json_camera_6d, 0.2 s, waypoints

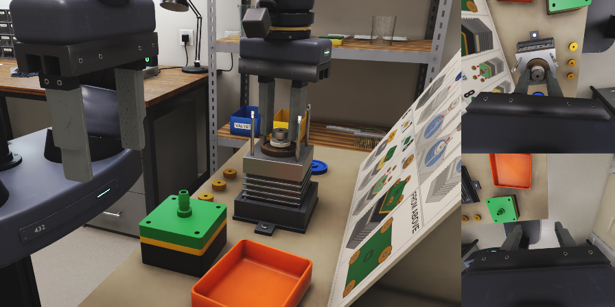R -105 -4 347, 0 93 37, -36 34 -87, 65. L 69 -35 560, 0 93 37, -83 -21 52, 31. Camera 301, 0 -93 -37
{"right": {"position": [-0.105, -0.004, 0.347], "rotation": [0.934, 0.135, -0.332, -0.358, 0.342, -0.869], "gripper": 0.065}, "left": {"position": [0.069, -0.035, 0.560], "rotation": [-0.556, 0.304, -0.774, -0.831, -0.208, 0.516], "gripper": 0.031}}

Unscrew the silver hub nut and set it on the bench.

{"right": {"position": [-0.105, -0.004, 0.347], "rotation": [0.934, 0.136, -0.332, -0.359, 0.341, -0.869], "gripper": 0.065}, "left": {"position": [0.069, -0.035, 0.560], "rotation": [-0.881, 0.170, -0.441, -0.473, -0.328, 0.818], "gripper": 0.031}}
